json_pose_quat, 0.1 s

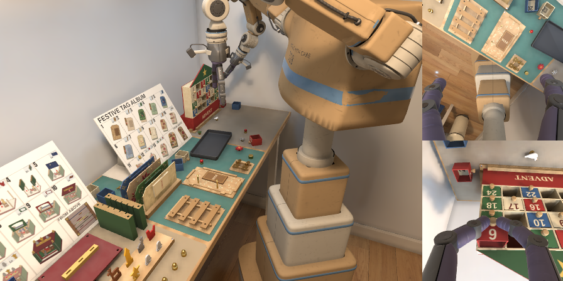R 204 -686 218, 48 -29 -82, 55 84 2, 7, tips 0 -12 146, 0 12 147. L 347 -11 380, 0 0 -100, 0 -100 0, 126, tips 0 75 146, 0 -74 147. Base. Camera 473 807 679, -10 -86 -49, -99 14 -5
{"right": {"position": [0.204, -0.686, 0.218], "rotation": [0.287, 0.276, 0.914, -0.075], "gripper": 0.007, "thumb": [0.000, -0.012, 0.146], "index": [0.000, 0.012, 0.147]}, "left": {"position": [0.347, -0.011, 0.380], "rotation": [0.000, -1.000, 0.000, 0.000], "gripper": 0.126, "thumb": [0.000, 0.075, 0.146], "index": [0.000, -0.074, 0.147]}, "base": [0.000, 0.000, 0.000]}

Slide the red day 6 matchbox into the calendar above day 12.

{"right": {"position": [0.206, -0.687, 0.218], "rotation": [0.287, 0.277, 0.914, -0.075], "gripper": 0.000, "thumb": [0.000, -0.008, 0.145], "index": [0.000, 0.007, 0.145]}}
